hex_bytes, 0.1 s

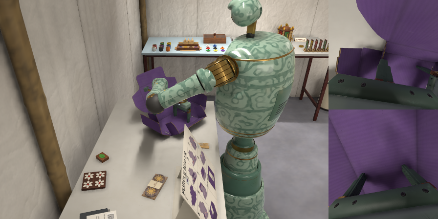R 83 967 1513, 0 100 0, -71 0 70, 101. L -82 877 1434, -19 96 19, 71 0 70, 0. Base. Camera 982, -2 51 86, 100 3 0

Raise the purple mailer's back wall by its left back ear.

80080080080080080014C7C38048148078037F8FFF800800800
